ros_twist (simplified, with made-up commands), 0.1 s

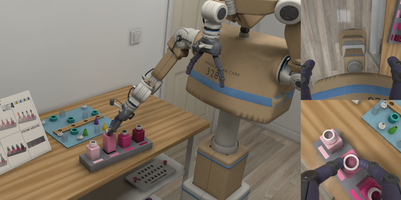R 396 -364 150, 36 -41 -84, -73 -68 2, 23, tips 0 -20 146, 0 20 146. L 284 19 509, 0 0 -100, 0 -100 0, 126, tips 0 75 146, 0 -74 147. Base. Camera 1284 672 973, -67 -60 -44, -70 72 7

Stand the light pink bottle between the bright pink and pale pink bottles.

right_twist: {linear: {x: -0.008, y: 0.000, z: -0.031}, angular: {x: 0.00, y: 0.00, z: 0.00}}
right_gripper: {position: 0.008}
right_thumb: {thumb_x: 0.000, thumb_y: 0.000, thumb_z: 0.000}
right_index: {index_x: 0.000, index_y: 0.000, index_z: 0.000}
left_twist: {linear: {x: 0.000, y: 0.000, z: 0.000}, angular: {x: 0.00, y: 0.00, z: 0.00}}
left_gripper: {position: 0.126}
left_thumb: {thumb_x: 0.000, thumb_y: 0.000, thumb_z: 0.000}
left_index: {index_x: 0.000, index_y: 0.000, index_z: 0.000}
cmd_vel: {linear: {x: 0.000, y: 0.000}, angular: {z: 0.00}}
